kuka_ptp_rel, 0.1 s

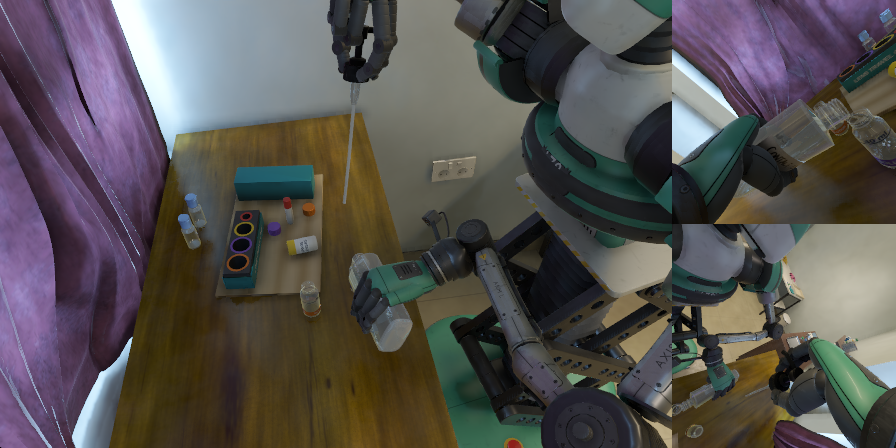R joints 130 47 -86 95 149 -81 -64, 399 -63 1247, 18 23 -96, -47 87 12, 23, tips 15 26 124, 24 63 126, 6 63 126, -10 43 56, -22 42 51. L joints 64 28 -103 124 -17 -101 93, 425 13 838, 52 11 -85, -85 5 -52, 11, tips 16 -23 123, 29 -54 126, 6 -43 124, -12 -48 122, -27 -63 109. Torso joints 237. Base. Camera 548 428 1508, -15 -68 -72, -96 27 -6

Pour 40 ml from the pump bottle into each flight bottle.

R: GRIP(8.2)
L: GRIP(0.0)
